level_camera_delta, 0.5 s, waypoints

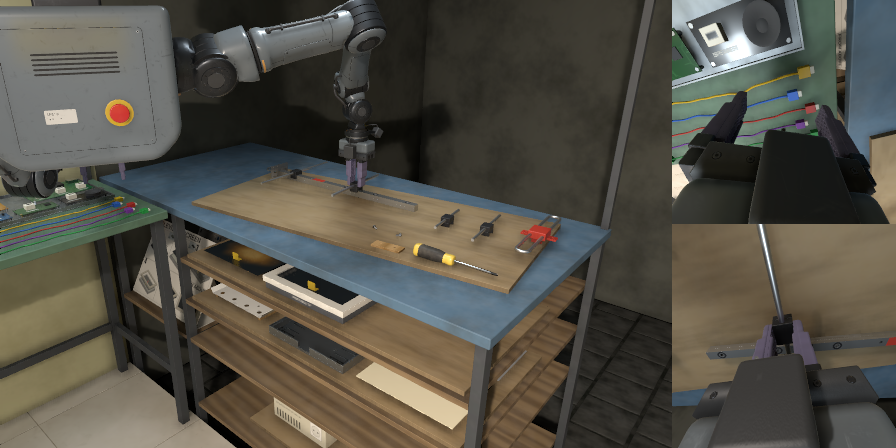R 58 480 1512, 0 100 -1, -82 0 57, 25. L -698 477 1554, 0 100 0, 93 0 37, 94. Base. Camera 568, 0 38 93, 100 0 0

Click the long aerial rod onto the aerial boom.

R495501595500509499476 L500500500 B500500500
